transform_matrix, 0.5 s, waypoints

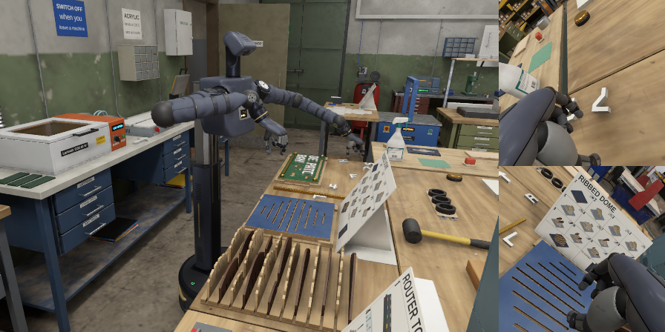R 425 -290 272, 0 0 -100, 96 29 0, 19, tips 15 23 125, 15 71 125, 6 44 74, -10 40 66, -21 39 59. L 566 496 72, 2 0 -100, -89 -46 -2, 38, tips 15 -11 124, 15 -83 125, 6 -44 75, -10 -40 66, -22 -39 59. Base. Camera 961 -1477 653, -46 83 -32, 87 49 2
right matrix: -0.295 0.956 0.003 0.425 0.956 0.295 -0.001 -0.290 -0.002 0.002 -1.000 0.272; gripper: 0.019; thumb: 0.015 0.023 0.125; index: 0.015 0.071 0.125; middle: 0.006 0.044 0.074; ring: -0.010 0.040 0.066; little: -0.021 0.039 0.059
left matrix: 0.458 -0.889 0.019 0.566 -0.889 -0.458 0.003 0.496 0.006 -0.018 -1.000 0.072; gripper: 0.038; thumb: 0.015 -0.011 0.124; index: 0.015 -0.083 0.125; middle: 0.006 -0.044 0.075; ring: -0.010 -0.040 0.066; little: -0.022 -0.039 0.059
base: 0.000 0.000 0.000

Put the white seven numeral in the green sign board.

right matrix: -0.295 0.956 0.002 0.426 0.956 0.295 -0.001 -0.290 -0.001 0.002 -1.000 0.271; gripper: 0.020; thumb: 0.015 0.022 0.124
left matrix: 0.961 -0.277 0.007 0.621 -0.277 -0.961 0.020 0.502 0.001 -0.021 -1.000 0.061; index: 0.015 -0.084 0.125; little: -0.021 -0.039 0.060
